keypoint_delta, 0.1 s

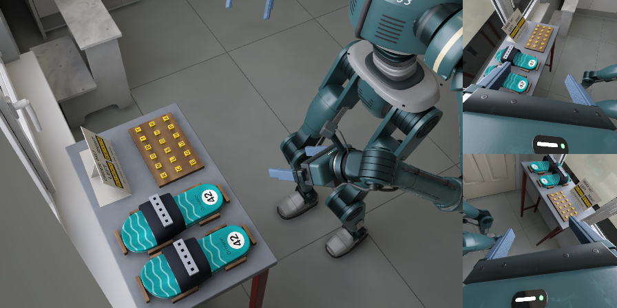R 57 914 1118, -17 59 -79, -90 -42 -13, 110. L 142 884 583, -64 62 46, 72 26 64, 110. Base. Camera 1179, 1 83 56, 100 -1 0

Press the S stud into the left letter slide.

R498500498500501501500502501 L498501498500500501500501501 B533500514
